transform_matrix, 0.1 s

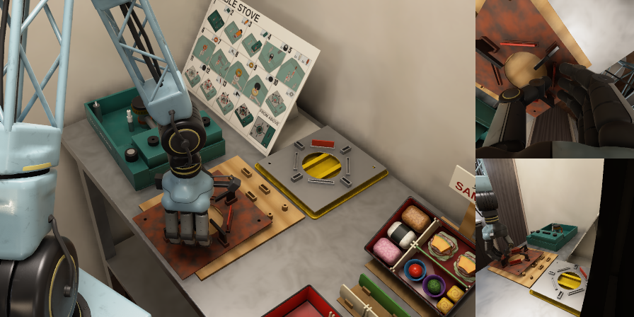R 468 43 61, 1 -4 -100, -89 -45 0, 12, tips 0 -18 176, 30 17 178, 0 16 178, -30 16 178. Camera -116 -457 969, 61 41 -68, 56 -83 1
matrix: 0.448 -0.894 0.014 0.468 -0.893 -0.448 -0.039 0.043 0.041 0.005 -0.999 0.061; gripper: 0.012; thumb: 0.000 -0.018 0.176; index: 0.030 0.017 0.178; middle: 0.000 0.016 0.178; ring: -0.030 0.016 0.178

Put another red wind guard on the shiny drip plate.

matrix: 0.448 -0.894 0.016 0.468 -0.893 -0.448 -0.037 0.043 0.040 0.002 -0.999 0.048; index: 0.030 0.016 0.178
